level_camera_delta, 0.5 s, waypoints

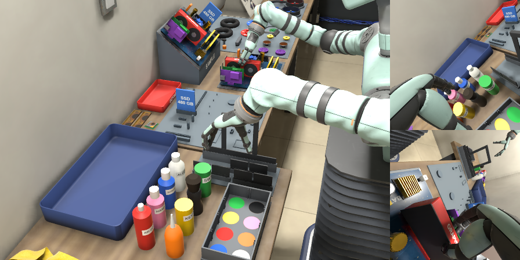R 164 756 1517, -38 91 13, -33 0 -94, 25, tips 12 22 104, 18 60 106, 4 60 105. L 56 607 771, 6 100 -2, 94 -6 -33, 81, tips 13 10 103, 18 -89 104, 3 -90 105. Base. Camera 841, -2 58 81, 100 4 0

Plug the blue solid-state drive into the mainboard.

R476450474500500500508t501496501i500502500m499503500 L500500500 B500500500
